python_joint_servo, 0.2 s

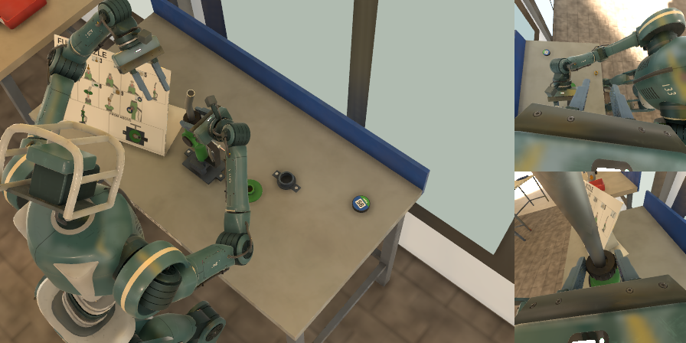R joints 46 1 -32 88 -108 77 -40, 485 121 263, 1 90 -43, 100 0 1, 51. L joints 103 30 -48 86 -51 102 -24, 372 66 547, -18 -65 -74, -97 25 2, 38. Torso joints 343. Base. Camera -149 -858 1826, 34 39 -86, 66 -74 -8
right.servo_j([0.795, 0.012, -0.552, 1.541, -1.876, 1.345, -0.696])
right.gripper.move(0.051)
left.servo_j([1.805, 0.531, -0.844, 1.508, -0.890, 1.779, -0.420])
left.gripper.move(0.038)
torso.move(0.343)
base.move(0.000, 0.000, 0.000)

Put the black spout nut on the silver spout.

right.servo_j([0.736, 0.023, -0.569, 1.666, -2.031, 1.278, -0.530])
right.gripper.move(0.061)
left.servo_j([1.803, 0.532, -0.844, 1.510, -0.891, 1.778, -0.420])
